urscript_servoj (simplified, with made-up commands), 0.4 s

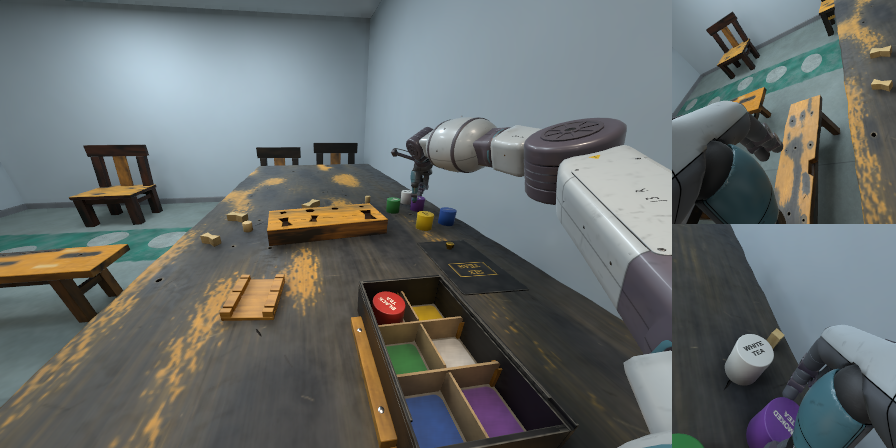R joints -26 123 45 47 83 -67 60, 816 -863 1043, 0 0 -100, 34 -94 0, 31, tips 21 22 154, 21 95 155, 9 54 93. L joints 150 58 -74 111 87 -99 53, 649 251 1286, 0 0 -100, -100 0 0, 119, tips 21 14 152, 30 -130 154, 6 -130 154. Torso joints 339. Base. Head -34 24. Camera 240 -52 1324, 76 -51 -41, -56 -83 0
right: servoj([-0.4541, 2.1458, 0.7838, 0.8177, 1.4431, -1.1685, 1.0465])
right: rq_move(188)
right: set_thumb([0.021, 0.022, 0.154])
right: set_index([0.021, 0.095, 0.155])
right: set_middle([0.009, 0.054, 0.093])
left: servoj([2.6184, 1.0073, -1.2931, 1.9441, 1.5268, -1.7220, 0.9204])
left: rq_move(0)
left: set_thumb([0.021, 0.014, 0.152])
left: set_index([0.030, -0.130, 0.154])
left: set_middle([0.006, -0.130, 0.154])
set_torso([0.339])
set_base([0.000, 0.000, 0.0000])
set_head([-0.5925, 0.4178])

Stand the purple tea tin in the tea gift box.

right: servoj([-0.4404, 2.1469, 0.7832, 0.8185, 1.4419, -1.1797, 1.0409])
right: rq_move(224)
right: set_thumb([0.021, 0.035, 0.151])
right: set_index([0.023, 0.083, 0.153])
right: set_middle([0.009, 0.054, 0.086])
left: servoj([2.6186, 1.0083, -1.2928, 1.9448, 1.5272, -1.7220, 0.9202])
set_base([0.000, 0.000, -0.0001])
